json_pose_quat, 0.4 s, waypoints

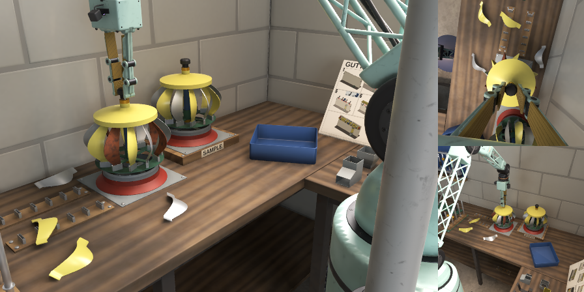R 856 -40 1069, 0 0 -100, 100 7 0, 33. Base. Camera -147 624 1371, 64 -67 -38, -73 -69 -1
{"arm": {"position": [0.856, -0.040, 1.069], "rotation": [0.001, 0.681, 0.732, -0.001], "gripper": 0.033}, "base": [0.000, 0.000, 0.000]}

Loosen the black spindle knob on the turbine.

{"arm": {"rotation": [0.001, 0.396, 0.918, -0.001], "gripper": 0.023}}
